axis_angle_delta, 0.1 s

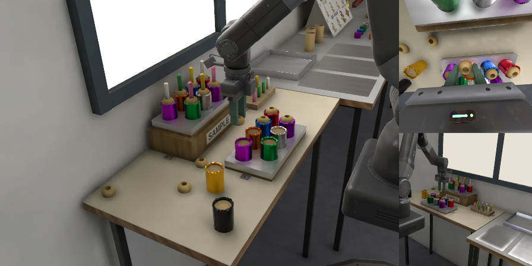R 483 39 113, 0 0 -100, 0 -100 0, 34. Base. Camera 60 863 607, 48 -72 -50, -85 -52 -7

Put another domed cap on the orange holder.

position: -3.3 -1.0 0.2; rotation: -0.26 0.96 -0.09 0.3; gripper: 2.6
base: 0.0 0.0 0.0
